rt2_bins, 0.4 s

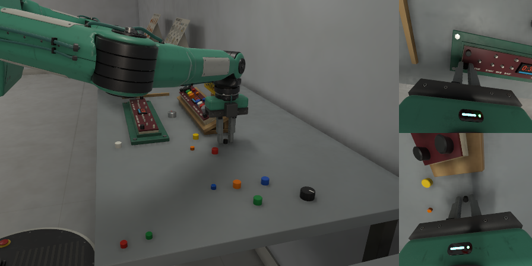R 686 -217 817, 0 0 -100, 100 -1 0, 21. L 465 197 847, 0 -1 -100, 0 -100 1, 12. Base. Camera 374 -1029 1179, 26 89 -37, 96 -28 0

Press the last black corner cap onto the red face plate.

0 128 128 128 128 129 128 255 128 128 128 128 128 128 255 128 128 128
